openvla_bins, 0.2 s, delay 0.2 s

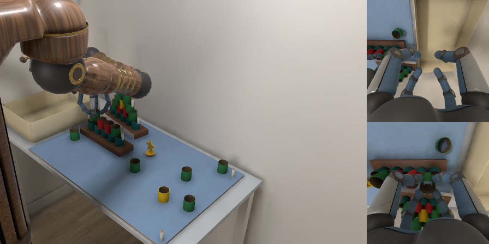R -432 -54 1757, -7 86 50, -9 -51 86, 41, tips 0 -31 178, 30 0 178, 0 30 178, -31 0 178. L -638 -215 1728, -3 77 64, -99 6 -11, 56, tips 0 38 179, 37 0 178, 0 -38 179, -38 0 179. Base. Camera 1021, 7 -86 -50

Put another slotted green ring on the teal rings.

128 130 130 128 128 127 34 128 128 128 128 128 128 128 128 128 128 128 128 128 128 128 128 128 128 73 128 128 128 128 128 128 128 128 128 128 128 128 128 128 128
